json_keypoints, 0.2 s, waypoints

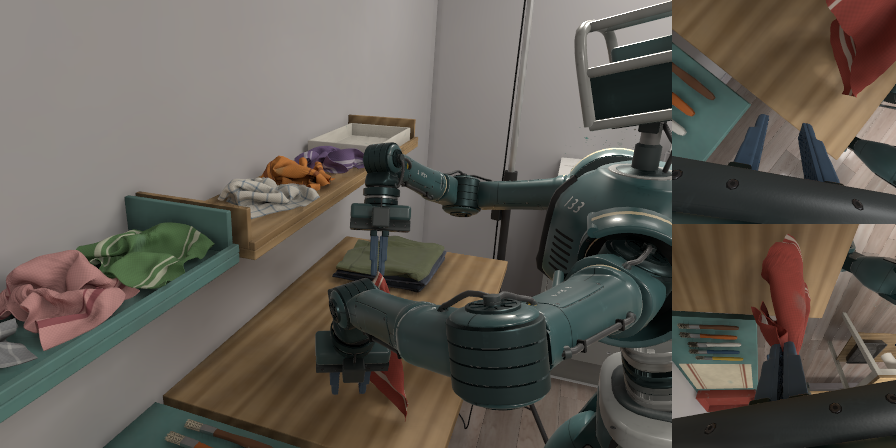R 440 62 1079, -11 39 -92, -94 -33 -2, 2. L 422 246 950, 18 -34 -92, -89 -45 0, 34. Base. Camera 138 973 1509, 37 -87 -33, -92 -39 1
{"right": {"points": [453.7, 15.6, 1189.3, 450.6, 65.7, 1079.7, 429.7, 58.4, 1079.2]}, "left": {"points": [400.6, 287.0, 1060.4, 397.8, 233.8, 949.5, 445.8, 258.2, 949.7]}, "base": [0.0, 0.0, 0.000]}

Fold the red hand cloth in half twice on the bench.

{"right": {"points": [448.6, 11.8, 1205.6, 448.6, 69.7, 1100.0, 429.1, 65.4, 1099.6]}, "left": {"points": [409.9, 295.5, 1057.4, 401.2, 245.1, 945.5, 451.6, 264.1, 946.0]}, "base": [0.0, -0.1, 0.000]}
